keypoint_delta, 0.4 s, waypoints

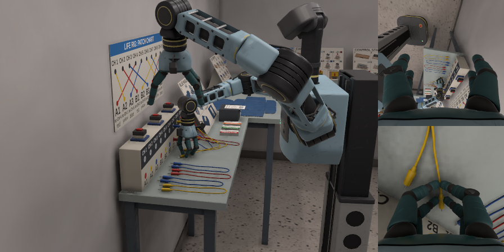R -8 624 1635, 1 100 0, 55 0 -83, 0, tips 19 -9 129, 19 6 128, -19 12 130, -19 -11 130. L -35 235 1027, 1 98 21, -100 0 4, 112, tips 19 66 131, 19 -66 131, -19 -66 131, -19 66 131. Base. Camera 638, 0 29 96, 100 1 0

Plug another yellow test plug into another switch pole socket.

R499482499502501502501501502t500516491i500477486m500471483r500528483 L500500501 B500500500
